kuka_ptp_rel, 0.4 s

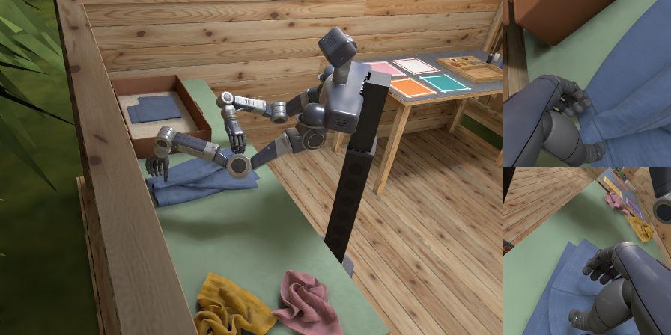R joints 7 53 -45 65 88 -106 -85, 422 25 70, -15 17 -97, -67 70 23, 52, tips 15 13 124, 21 80 126, 4 80 125, -13 81 122, -27 83 109. L joints 34 70 -46 40 59 -80 -46, 645 351 63, -15 17 -97, -76 61 22, 52, tips 15 -13 124, 21 -80 125, 4 -80 125, -13 -80 122, -28 -83 109. Torso joints 526. Base. Camera -79 1647 1165, 21 -79 -58, -95 -31 9

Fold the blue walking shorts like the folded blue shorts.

R: PTP_REL {A1 -1.40, A2 1.21, A3 -1.73, A4 2.66, A5 -2.52, A6 0.13, A7 2.10}
L: PTP_REL {A1 2.64, A2 -1.88, A3 2.14, A4 3.60, A5 1.81, A6 0.62, A7 -0.84}
L: GRIP(52.3)
